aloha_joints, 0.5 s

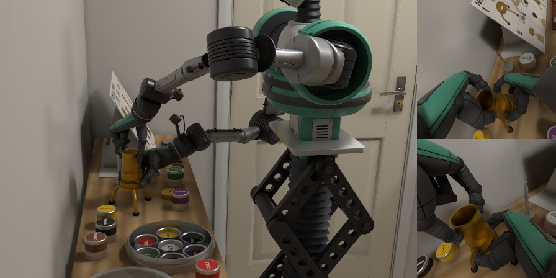R joints 1 13 -38 110 -28 -52 113, 476 1 73, 53 63 -57, 75 -66 -4, 59, tips 15 10 124, 24 81 126, 6 86 125, -10 43 56, -22 41 51. L joints 104 33 -119 105 71 -34 37, 477 6 149, 1 1 -100, -68 73 0, 42, tips 14 -18 124, 24 -75 125, 6 -76 125, -10 -43 56, -22 -41 51. Torso joints 366. Base. Camera 461 1424 633, -13 -95 -30, -99 13 2
[1.820, 0.576, -2.076, 1.828, 1.242, -0.590, 0.643, 0.44, 0.014, -0.018, 0.124, 0.024, -0.075, 0.125, 0.006, -0.076, 0.125, -0.010, -0.043, 0.056, -0.022, -0.041, 0.051, 0.016, 0.227, -0.663, 1.919, -0.497, -0.900, 1.979, 0.61, 0.015, 0.010, 0.124, 0.024, 0.081, 0.126, 0.006, 0.086, 0.125, -0.010, 0.043, 0.056, -0.022, 0.041, 0.051, 0.366, 0.000, 0.000, 0.000]

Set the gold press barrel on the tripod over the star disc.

[1.499, 0.589, -1.691, 1.540, 1.906, -0.865, -0.740, 0.28, 0.017, -0.042, 0.118, 0.022, -0.062, 0.122, 0.007, -0.063, 0.121, -0.011, -0.042, 0.056, -0.021, -0.040, 0.052, 0.016, 0.228, -0.662, 1.916, -0.496, -0.897, 1.980, 0.46, 0.018, 0.047, 0.116, 0.022, 0.062, 0.122, 0.006, 0.066, 0.121, -0.010, 0.043, 0.055, -0.021, 0.041, 0.051, 0.367, 0.000, 0.000, 0.000]
